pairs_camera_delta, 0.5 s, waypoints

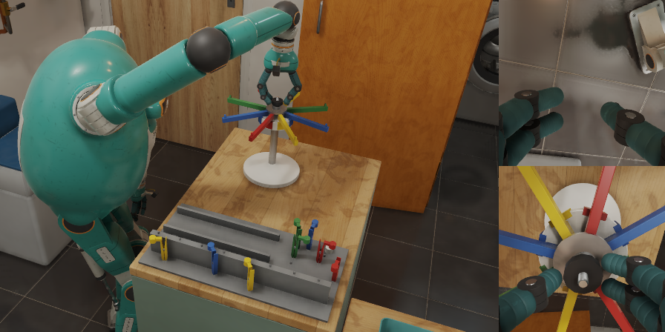R 79 -186 1438, -4 81 59, -98 -14 12, 31, tips 0 -25 145, 12 24 147, -12 24 146. L -466 203 2186, -11 85 51, -17 50 -85, 30, tips 0 24 146, 12 -23 147, -12 -23 147. Base. Camera 1829, 5 -81 -58

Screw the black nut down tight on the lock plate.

R: position x=+0 y=+0 z=-1 rotation rx=+2.5 ry=-49.7 rz=-35.7 grip=+1 thumb thumb_x=+0 thumb_y=+0 thumb_z=+0 index index_x=+0 index_y=-1 index_z=+0 middle middle_x=+0 middle_y=+0 middle_z=+0 | L: position x=-1 y=+1 z=+0 rotation rx=+0.0 ry=+0.4 rz=+0.2 grip=+1 thumb thumb_x=+0 thumb_y=+0 thumb_z=+0 index index_x=+0 index_y=-1 index_z=+0 middle middle_x=+0 middle_y=-1 middle_z=+0 | base forward=+0 left=+0 turn_left=+0.0
